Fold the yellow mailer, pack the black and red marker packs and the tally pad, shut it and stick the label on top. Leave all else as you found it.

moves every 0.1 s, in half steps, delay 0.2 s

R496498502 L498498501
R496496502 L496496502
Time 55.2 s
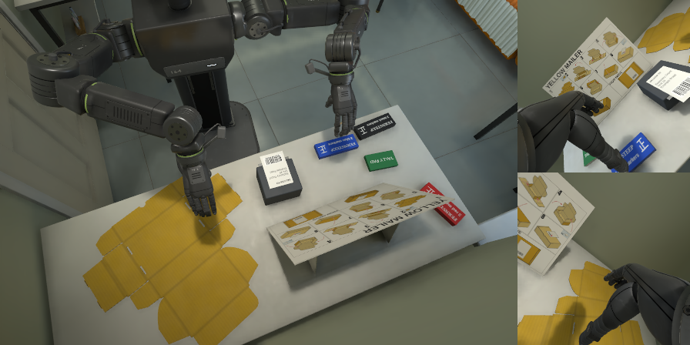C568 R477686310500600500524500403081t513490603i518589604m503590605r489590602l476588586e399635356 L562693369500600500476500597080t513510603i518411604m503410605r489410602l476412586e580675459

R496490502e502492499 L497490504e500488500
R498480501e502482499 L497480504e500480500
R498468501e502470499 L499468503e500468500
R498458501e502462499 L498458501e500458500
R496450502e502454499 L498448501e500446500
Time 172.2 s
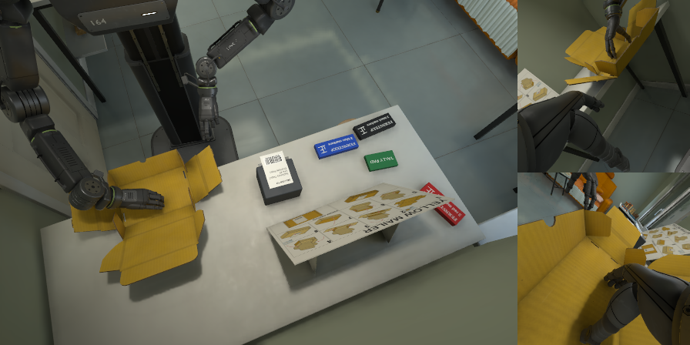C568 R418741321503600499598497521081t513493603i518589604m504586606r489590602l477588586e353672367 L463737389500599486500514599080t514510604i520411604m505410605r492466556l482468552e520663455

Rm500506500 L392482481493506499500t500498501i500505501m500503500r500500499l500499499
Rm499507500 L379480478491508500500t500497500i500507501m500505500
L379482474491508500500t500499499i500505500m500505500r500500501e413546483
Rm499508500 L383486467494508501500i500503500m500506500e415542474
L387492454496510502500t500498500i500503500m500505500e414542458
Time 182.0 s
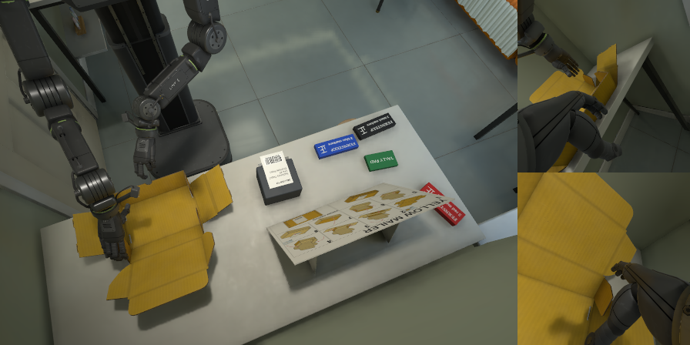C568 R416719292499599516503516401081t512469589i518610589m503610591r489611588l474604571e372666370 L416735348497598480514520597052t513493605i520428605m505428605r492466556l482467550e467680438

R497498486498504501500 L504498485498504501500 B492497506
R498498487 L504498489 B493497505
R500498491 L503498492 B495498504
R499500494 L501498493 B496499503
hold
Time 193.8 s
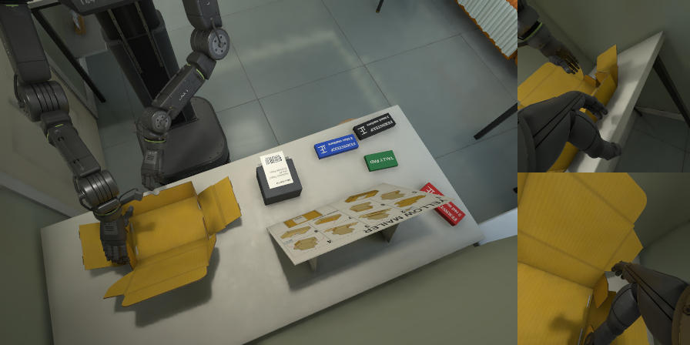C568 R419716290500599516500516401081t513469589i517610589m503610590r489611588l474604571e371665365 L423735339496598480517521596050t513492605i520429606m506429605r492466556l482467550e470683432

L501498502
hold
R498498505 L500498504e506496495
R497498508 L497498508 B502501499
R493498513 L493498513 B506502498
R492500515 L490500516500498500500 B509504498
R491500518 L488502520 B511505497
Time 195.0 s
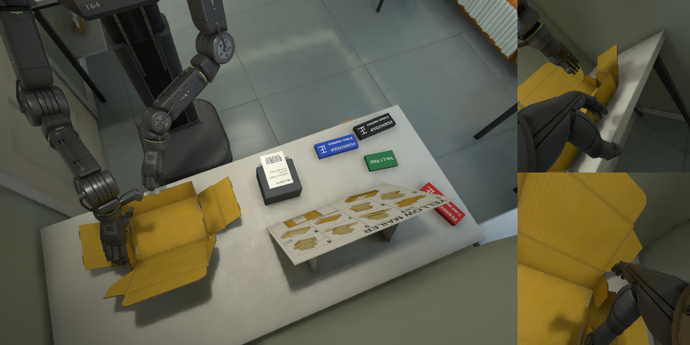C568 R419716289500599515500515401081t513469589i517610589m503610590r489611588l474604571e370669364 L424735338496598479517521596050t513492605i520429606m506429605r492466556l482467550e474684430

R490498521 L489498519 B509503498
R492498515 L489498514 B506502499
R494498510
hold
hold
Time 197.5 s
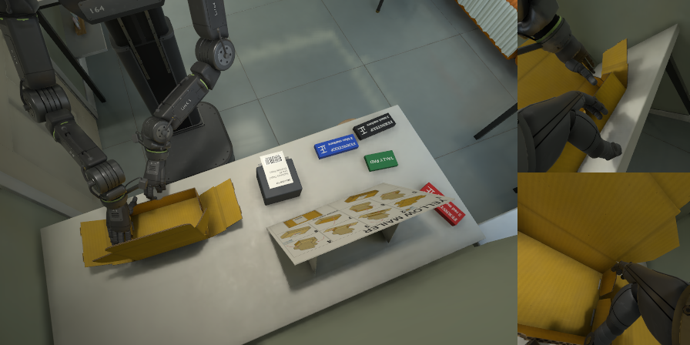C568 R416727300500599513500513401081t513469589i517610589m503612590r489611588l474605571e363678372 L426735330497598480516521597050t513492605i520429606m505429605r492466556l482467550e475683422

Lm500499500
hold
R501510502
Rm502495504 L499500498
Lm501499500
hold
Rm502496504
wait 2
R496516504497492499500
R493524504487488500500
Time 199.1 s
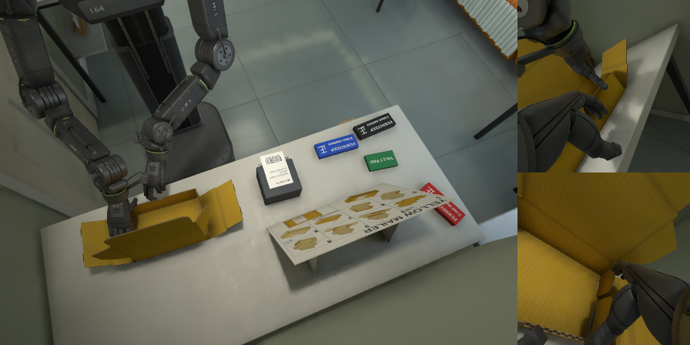C568 R415730300500600496506496400081t513469589i517610589m504611591r489611588l474605571e359681376 L426735329497598480516521597050t513492605i520429606m505428605r492466556l482467550e475683421

Rm500495503 L489500532m500501500
L492500524
Rm500494503
hold
Rt501500500m499494503
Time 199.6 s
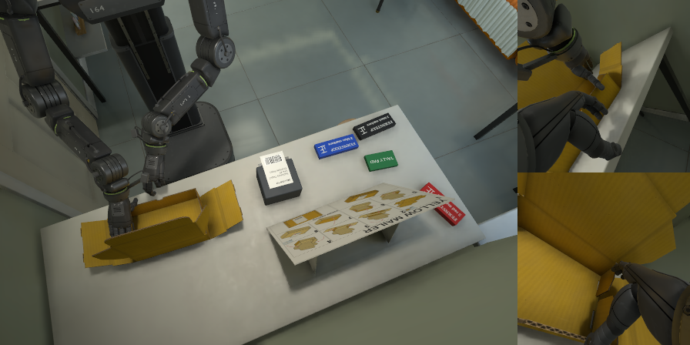C568 R416730300500600495506495400081t512469589i517610589m505612591r489611588l474605571e359681377 L425735335497598480516521597050t513492605i520429606m505429605r492466556l482467550e475685425

hold
R501512502502502499500m499494504 L505498502
R503512501502508499500m499493504 L538496512
R509512500502516499500 L574492523
R513512500501522502500 L605490530502502499500e594490535
R516512501501524502500t503500500 L613486533e601482536
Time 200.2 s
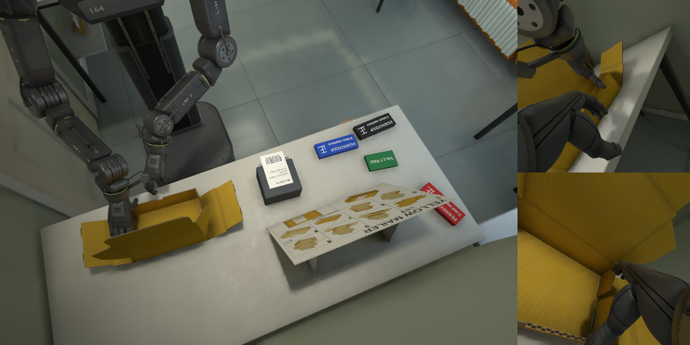C568 R416730300501600495503495400081t511469589i517610589m504611590r489611588l474605571e360681377 L430734336497598480516521597050t513492605i520429606m505429605r492466556l482467550e479685428

R512512501501518502500t505500500m498493504 L615486532503502501500
Rt507500500m498493504 L613486533503500501500
Rt508500500 L613488533504500500500
R502514504t509499500 L613486533
Rt510500500 L613486533
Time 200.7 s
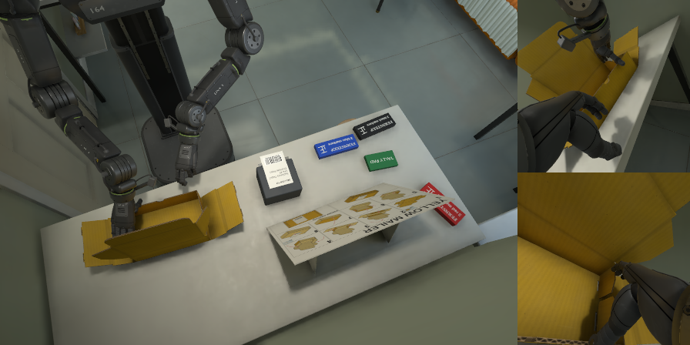C568 R418730300499600495493495400081t508469588i517610589m504611590r489611588l474605571e365682377 L455731343496598481517519597050t513492605i520429606m505429605r492466556l482467550e500680436

L613486528502500499500
Rt510500500 L615486514504496498500
Rt510500501m498493505 L614486496506492499500e562448502
R501512502502504499500t510500501 L615486484506490499500
L610486482506490499500
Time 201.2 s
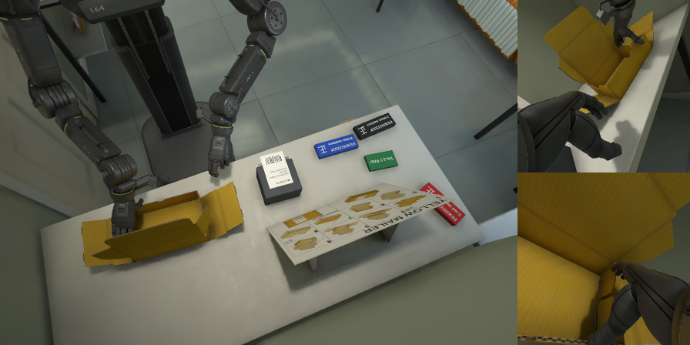C568 R418730300499600495493495400081t512469588i517610589m503611590r489611588l474605571e365682377 L479728348497599483515517597050t513492605i520429606m505429605r492466556l482467550e516670443

R499514503t508500500 L577490488
Rt506500500 L539494494502496499500
hold
Rt505500500
hold
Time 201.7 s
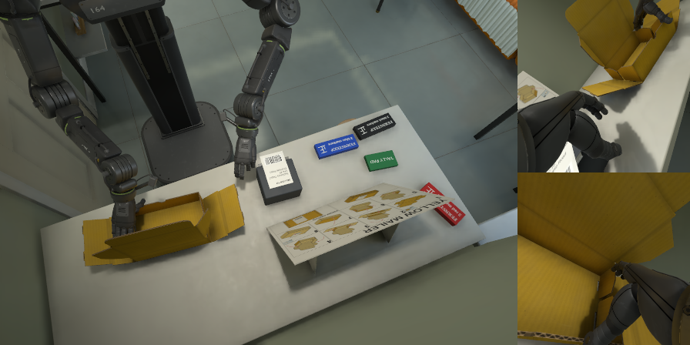C568 R418730300500600495492495400081t515469589i517610589m503611591r489611588l474605571e365682378 L495726345498599486511514598050t513492605i520429606m505429605r492466556l482467550e522664441

Rt504500500
hold
Rt503500500 L497500499
Rm499492504
L497500499
Rt503500499 L497500499
Rt502500499
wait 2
L514502470500506500500
L530504440500510500500
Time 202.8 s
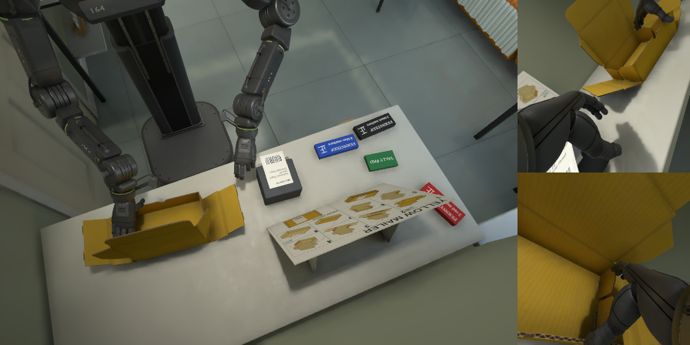C568 R418730300500600495492495400081t514468588i517610589m503611591r489611588l474605571e365682378 L494726345498599486511514598050t513492605i520429606m505429605r492466556l482467550e522664441

Rt503500501 L534502413
L526498409
Rt503500501 L498496429
L474492457500502500500
Rt503500500 L459484481496516500500
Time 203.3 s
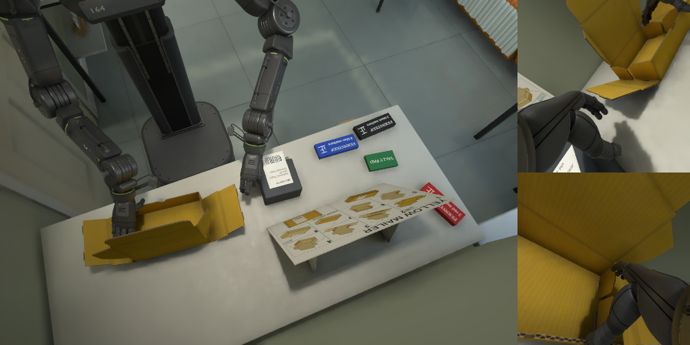C568 R418730300500600495492495400081t513469589i517610589m503610591r489611588l474605571e365682378 L499727330497599486515514598050t513492605i520429606m505429605r492466556l482467550e520661426

L453470488489530501500
L449466488484540504500
L443466484483544506500
Rt502500500m499493503 L438470480482542509500
L431474474479540511500
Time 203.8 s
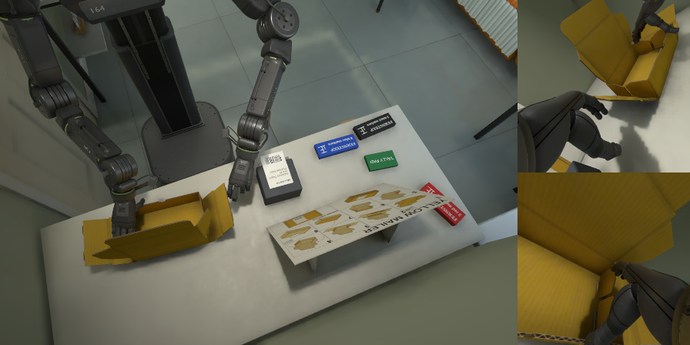C568 R418730300500600495492495400081t513469589i517610589m503610591r489611588l474605571e365682378 L489721326492598480535522591050t513492605i520429606m505429605r492466556l482467550e521657422

L425480471475536513500
Rm499493504 L421488468474534515500
L418500467479534515500
L420510466480534514500t500504499i500495499m500497500
L433522473479524515500i501493499
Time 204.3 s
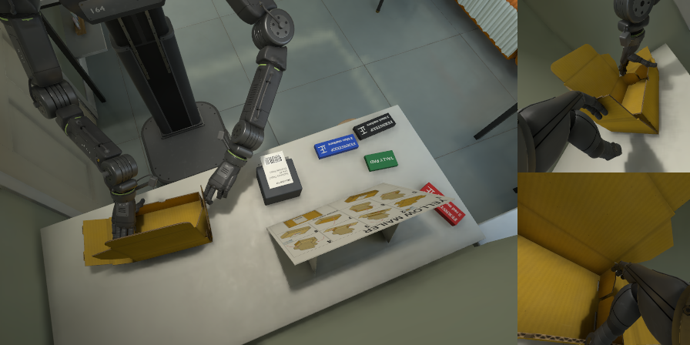C568 R418730300500600495492495400081t513469589i517610589m503610590r489611588l474605571e365682378 L475717320478593469553538576049t513492605i520431606m505429605r492466556l482467550e517659417

Rm501493504 L444532483480514517500t500502500m500499500
Rm503493504 L459534489490506507500i503489500
Rt499500500m502504499 L471526492504506496500t500498500i501499500m501502500
Rm501506497 L479516495520508481500t500494500i500505501r500500499l500500499
Rt498500500 L484514495528510472500t500487499i499510500m500505499r500500498l500500498
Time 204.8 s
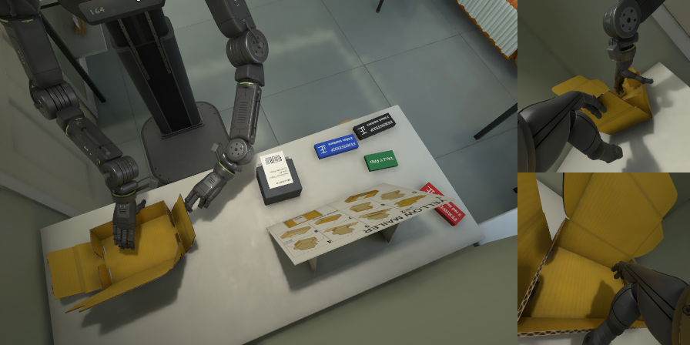C568 R418732300500600496491496400081t515469589i517610589m503604594r489611588l474605571e365682378 L462722314464586463559552562057t513495605i520424605m505427605r492466556l482467550e499670413

Rm500503498 L490512494532510466500t500499500i499503500m500501500r500499500l500501500
Rm500501499 L493512495530508467500r500500501e496444439
L496506496521506476500l500500501
hold
hold
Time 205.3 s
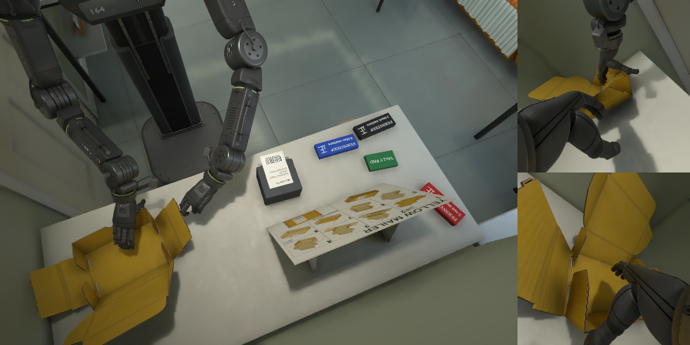C568 R418732300500600496491496400081t513469589i517610589m504610591r489611588l474605571e365682378 L460727313483597484572523566049t513491605i520430605m505429605r492466556l482468550e498660401

L502498504
hold
L499500503501500497500i500501500m500501500
L496504502510502488500
L495508498520504477500t500499500
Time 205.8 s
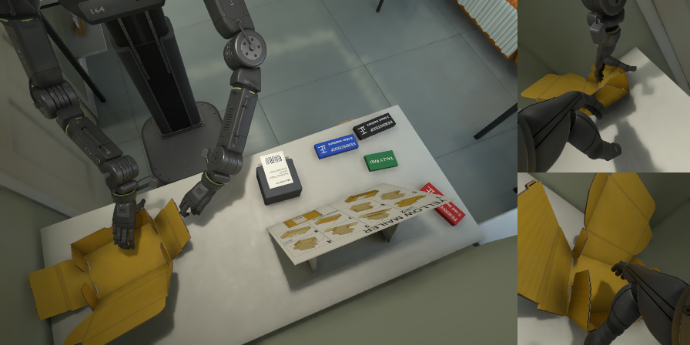C568 R418732300500600496491496400081t513469589i517610589m504610591r489611588l474605571e365682378 L460727313485598486572521566049t513492605i520429605m505429605r492466556l482467550e498659400

L494512496528506470500
L496514496530506467500t500497500i500503500m500503500
L498512496524506472500t500496500m500502500
L502508499514508479500t501486499i500507500m500507499r500500498l501500498
L504508503505508484500t502475495i499513499m500512497
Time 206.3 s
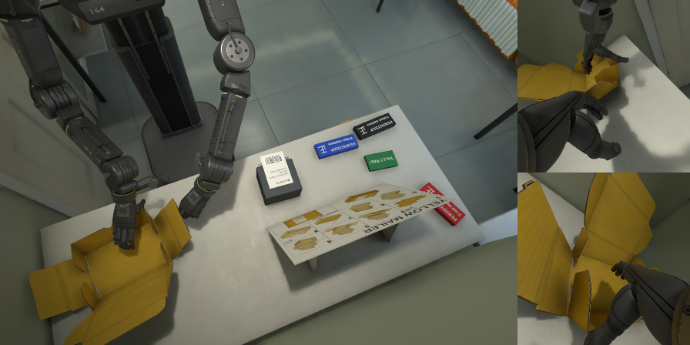C568 R418732300500600496491496400081t513469589i517610589m504610591r489611588l474605571e365682378 L460730313502600502576497565046t513490605i519432605m505432605r492466556l482467550e492654393

L506508504498510483500t502473492i499515497m499515496r500500497l501500498
L505510506487512479500t501481493i499513497m499512497l501500498
L504510507476514474500t498514504i501496502m500496503r500500502l500500502
L502510508468514472500r500500502l500500502
R501498502 L500508509466514472500t499515505i501495502m501495503
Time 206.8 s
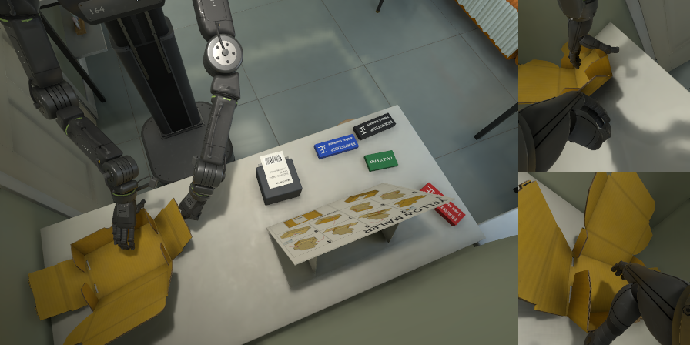C568 R418732300500600496491496400081t513469589i517610589m504610591r489611588l474605571e365682378 L461732313517599502579486559000t515461598i518449603m505448602r492466553l483467547e485652389

L500508509472512480500r500500501l500500501
L500506509480510488500t500497500i500504500m500503500e521496505
L502502508488506495500t500495499i500502499m500502499
L503500505494502501500t501488497i500504498m500504498r500500499l500500499
L504498504t500497500i500504500m500505500r500499500l501500500
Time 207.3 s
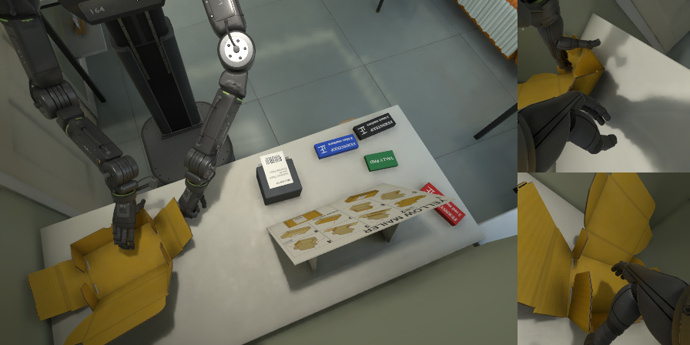C568 R418732300500600496491496400081t513469589i517610589m504610591r489611588l474605571e365682378 L462734313531593480582484555022t513478604i520444606m505443605r492466556l482467550e494652392

L503498505498500505500i500502501r499500500l500500501
L504498504498500505500t499501502i500502501m500503501r500500501l500500501
L504498504498500505500t500498501i500504500m500505500
L504498504500500504500t500496500i500505500m500505500
L504498504500500504500t500495500i500505500m500505500
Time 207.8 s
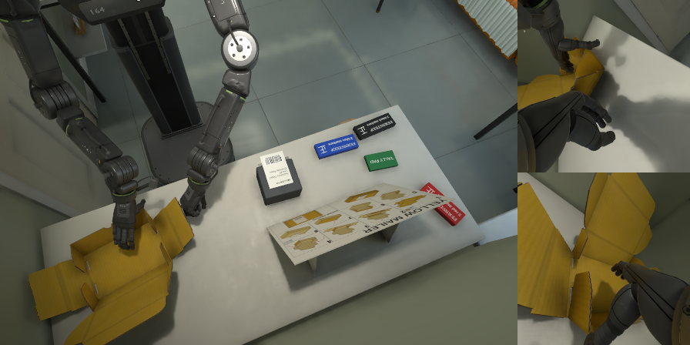C568 R418732300500600496491496400081t513469589i517610589m504610591r489611588l474605571e365682378 L463734313529593477583488555012t513473605i520448605m505448605r492466556l482467550e496652393

Lt500495500i500505500m500505500
Lt500495500i500505500m500505500
Lt500495500i500505500
Lt501489496i499506498m499506497r500500498l500500499
Lt502476488i497512494m499512493r500500497l500500498
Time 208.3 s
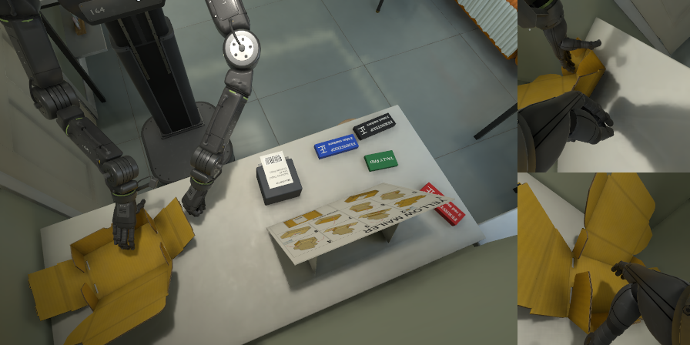C568 R418732300500600496491496400081t513469589i517610589m504610591r489611588l474605571e365682378 L463734314526594477583490555000t513465605i520456606m505457606r492466556l482467551e497653394

Lt503475487i496513494m499513493l501500498
Lt502484493i498509496m500508496r500500497l501499498
Lt501497499i498503499m501501500l501500498
Lt500507503i498498501m501495503r500500498l500500498
Lt499506502i499499501r500500498l500500498
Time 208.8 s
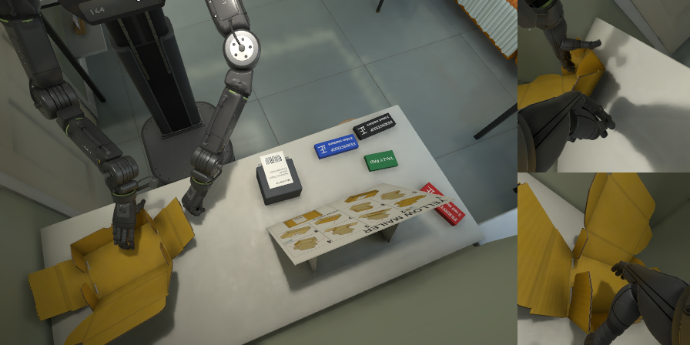C568 R418732300500600496491496400081t513469589i517610589m504610591r489611588l474605571e365682378 L463734314527594477583490555000t513453600i521461604m504465601r492466552l483467548e497653394

Lr500499498
L498496505t498506501i500501500l500499499
L499494507r499499500
Lt497505501i500501500
Lt497505501m500494504l500500501
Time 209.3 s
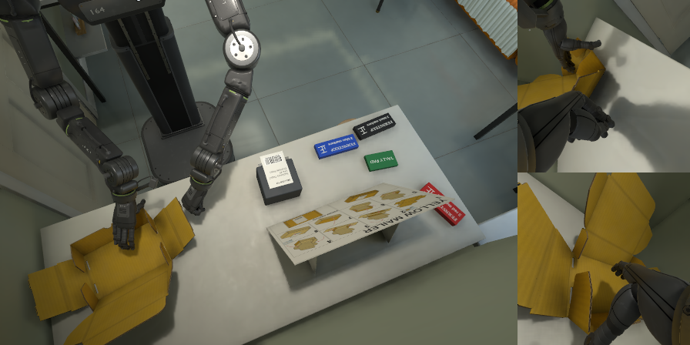C568 R418732300500600496491496400081t513469589i517610589m504610591r489611588l474605571e365682378 L463734314527594477583490555000t514455600i521458605m504466601r492466550l482466545e497653394

Li501499500r500500501
hold
Lt496505500
R491498500500492500500t500502502i500499501r500497502l500499501 L505498515t496506501i502497501
R477496498503478501500t500507505i500496503m500498501 L517494543t496509501i502494501m500489505r500500502l500500501
R462494495504464500500t500504504i500496504m500496504r500496503l501497503 L524488571t495513502i503491502m499485506r500500503
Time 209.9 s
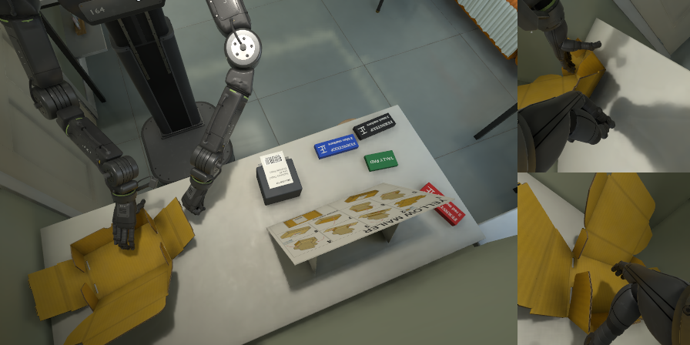C568 R418732300500600496491496400081t513469589i517610589m504610591r489611588l474605571e365682378 L463734314526594477583490555000t513457600i521460605m504467600r492465551l482466546e498652394

R453494492507456501500t500503503i500496504m500496504r500497503e427476476 L524478591t495520502i503486503m499481506l500500501
R453494492506454499500i500496504m500496504r500496504l501496504 L515470605t495516503i503490502m499484507l500500501
R458498492504456500500t500501501i500494504m500495504r500496504 L507464611t496515502i500489502m499485504r500500502l500500501
R463502494502460499500t500505504i500493505m500491507r500495504l500495504 L506462605498498505500t499505501i500493501m501494501l500500501
R465506493500462500500t500509506i500494504m500495504r500494504 L517466590497490517500t501508501i498491500m501491500
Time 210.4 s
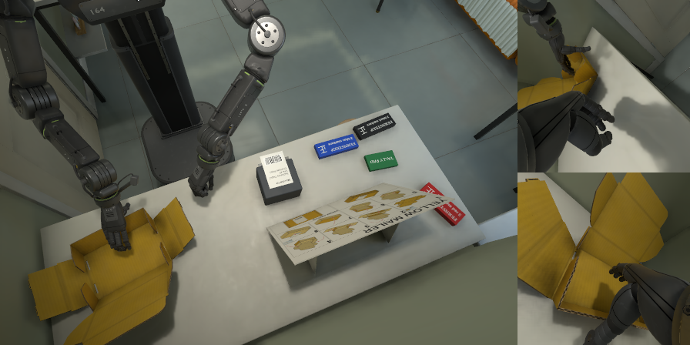C568 R410731298500600499519500402081t513474594i517604595m504605595r489605593l476598578e353679375 L468730330527594477583490555010t509473601i524450608m503451606r492465554l481466548e512651404

R466508495500464500500t500510506i500491506m500492505r500490506l500494504 L528470573497482529500t502501501i498499498m501498499r500501501
R468508494500464500500t500508504i500494503m500494503r500494504 L536474562494476537500t502505501i499493499m501494499l501500501
R470508495500468500500t500506503i500492504m500490504r500492504l500495503 L539476559493474539500t501501501i499497498m501498499
R476508497500474500500t500506503i500493503m500494503r500494503 L540478556493474539500t501504501i499495499m500495500
R480510497500480500500t500506503i500490503m500492502r500490502l499496502 L541478555493474539500t501503501l500501501
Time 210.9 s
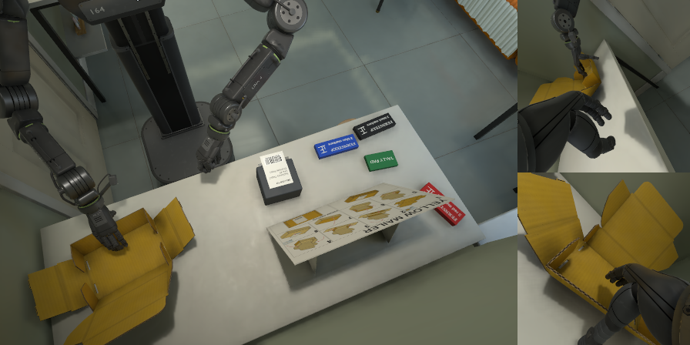C568 R403733297500600500547500411081t513486601i517593602m504594603r489595600l477587586e343674372 L472723347514596476577505564027t511481603i522440607m505441605r492466556l482466549e526651423

R482510496500484500500t500508502i500493502m500496501r500495501 L541478555493472539500t501504501i499497500m500496500
R482512496500484500500t500508501i500494500m500492500r500493500l499495502 L542476557491472540500t501504501i499497500m500496500
R482510496500484500500t500506501i500496500m500490500l500498501 L540476556491472540500m501497500
R487508496500486500500t500505500i500496500m500496500r500496500l500495501 L533480548493478535500i500498499
R492504493t500504500i500495500m500495500r500495500l500495501 L520490530i500499499
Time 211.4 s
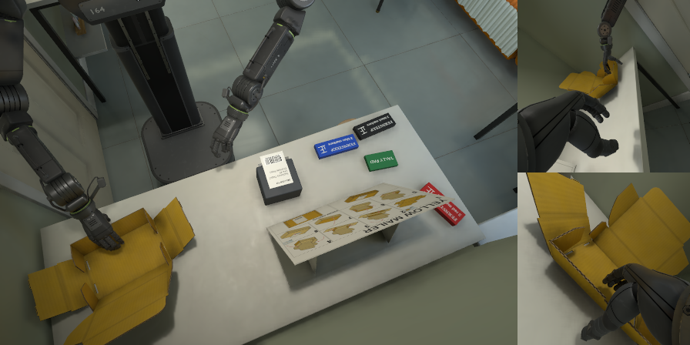C568 R398736296499600500559500420073t513497605i517581605m504583605r490583602l477577591e339670369 L480718359490595471557529577038t512486604i520436606m505436605r492467556l482467550e533649443

R497502495t500503500m500495500l500494500 L507496514498494510500
R500500496t500504500i500496500r500496500l500495500
Rt500504500i501496500m500495500r500495500l500496500
Ri501496500m500495500l500495500
Rt500504500i500496500m500495500r500495500l500495500
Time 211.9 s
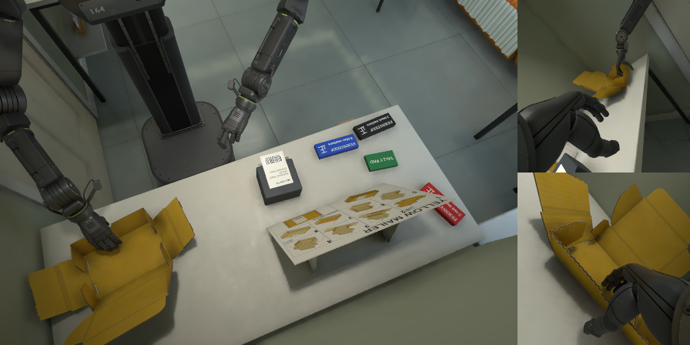C568 R397737294499600500563500423059t513503605i517575605m504574605r490577602l477569592e339669368 L484716364481593468547537580040t512487605i520435605m506435605r492467556l482467550e534648453

Rt500504500i500495500m500495500r500495500l500495500
Rt500504500i500495500m500495500r500495500l500495500
Rt500504500i500495500m500495500r500495500l500495500
Rt500504500i500495500m500495500r500495500l500495500 L498500501
Rt500504500i500495500m500495500r500495500l500495500
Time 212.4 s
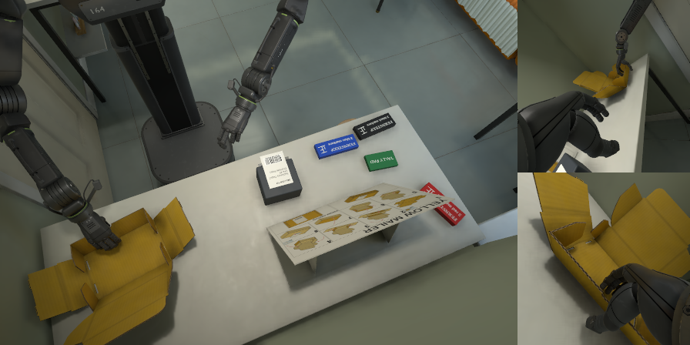C568 R397737294499600500563500423045t513509605i518567605m504565606r490568602l477560592e339669368 L484716364481593468547537580040t512487605i520434605m506435605r492467556l482467550e534648453

Rt500505500i500495500m500495500r500495500l500495500 L498500501
Rt500505500i500495500m500494500r500495500l500495500 L498500501
Rt500505500i500494500m500494500r500495500l500495500
Rt500505500i500494500m500494500r500495500l500495500
Rt500506500i500494500m499494500r500495500l500495500
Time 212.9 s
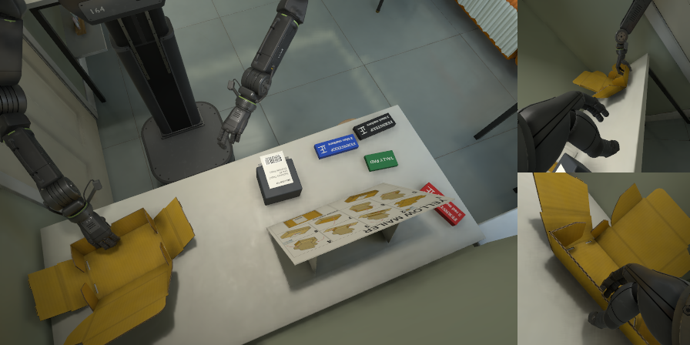C568 R397737294499600500563500423029t513516605i518558606m504557606r490560602l477552592e339669368 L484716364481593468547537580040t512487605i520434605m506435605r492467556l482467550e534648453

Rt500506500i500494500m499494500r500495500l500495500
Rt500506500i500494500m500494500r500495500l500495500
Rt500506500i500494500m500494500r500495500l500496500
Rt500506500i500494500m500494500r500494500
Rt500506500i500494500m500494500r500494500
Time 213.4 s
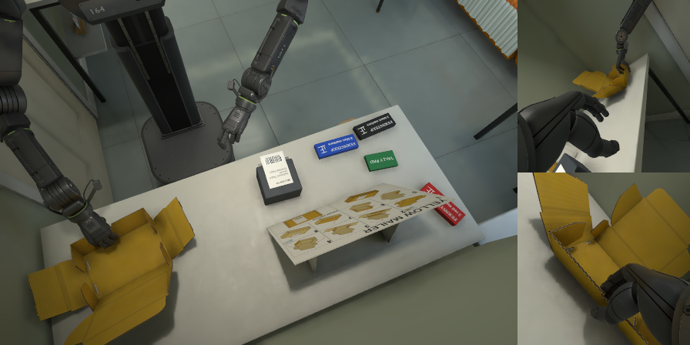C568 R397737294499600500563500423013t513523605i518550606m503548606r490553602l476545592e339669368 L484716363481593468547537580040t512487605i520434605m506435605r492467556l482467550e534648453

Ri500497500r500494500
Rt501513495i499492496m501496497r500491500l500497500
Rt503526488i499485492m501493495
Rt505533480i498480489m501490493
Rt504530482
